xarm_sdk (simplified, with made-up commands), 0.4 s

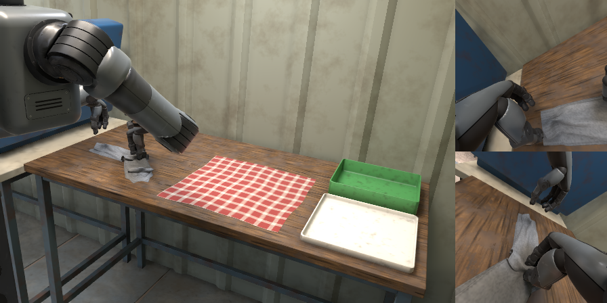R 479 149 20, 0 -1 -100, 17 99 -1, 2, tips 15 33 124, 24 51 125, 6 52 125, -13 48 121. L 439 316 87, -2 -1 -100, -80 -59 2, 46, tips 17 -15 123, 26 -78 124, 6 -78 124, -15 -78 121. Base. Camera -338 -950 587, 71 59 -37, 66 -75 6
right.set_servo_cartesian([478.9, 148.8, 20.3, -179.7, 0.1, 170.4])
right.set_gripper_position(18)
right.move_thumb(15.5, 33.0, 123.9)
right.move_index(23.8, 50.9, 124.9)
right.move_middle(5.6, 52.0, 124.9)
right.move_ring(-12.6, 48.0, 121.2)
left.set_servo_cartesian([438.8, 315.8, 87.1, 178.8, 0.2, -53.5])
left.set_gripper_position(409)
left.move_thumb(16.7, -15.4, 123.0)
left.move_index(26.4, -78.0, 124.3)
left.move_middle(5.6, -78.3, 124.3)
left.move_ring(-15.4, -77.9, 120.7)
base.move(0.0, 0.0, 0.0)

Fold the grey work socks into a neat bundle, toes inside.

right.set_servo_cartesian([478.6, 147.9, 91.1, -179.6, -0.1, 170.4])
right.set_gripper_position(0)
right.move_thumb(21.1, 66.1, 109.3)
right.move_index(21.8, 31.9, 115.8)
right.move_middle(5.6, 41.5, 119.5)
right.move_ring(-13.1, 48.0, 121.0)
left.set_servo_cartesian([440.7, 315.8, 88.2, 178.8, 0.2, -53.5])
left.set_gripper_position(410)
left.move_thumb(16.8, -15.2, 123.0)
left.move_index(26.2, -78.2, 124.3)
left.move_middle(5.6, -78.4, 124.2)
left.move_ring(-15.2, -78.2, 120.7)
